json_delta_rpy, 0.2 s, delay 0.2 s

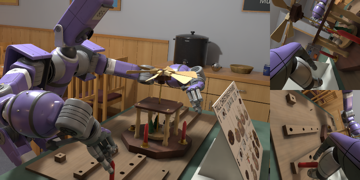R 554 -351 82, 44 24 -87, -49 87 0, 15, tips 15 26 125, 15 67 126, 6 43 74, -10 41 66. L 672 146 135, 47 -46 -75, 17 88 -44, 13, tips 15 -27 124, 15 -66 126, 6 -44 74, -10 -40 66. Base. Camera 912 -962 485, -42 87 -25, 89 45 6

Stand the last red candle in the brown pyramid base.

{"right": {"grip": 0.13, "thumb": {"thumb_x": -0.4, "thumb_y": 3.9, "thumb_z": 0.1}, "index": {"index_x": 0.1, "index_y": -2.8, "index_z": 0.0}}}
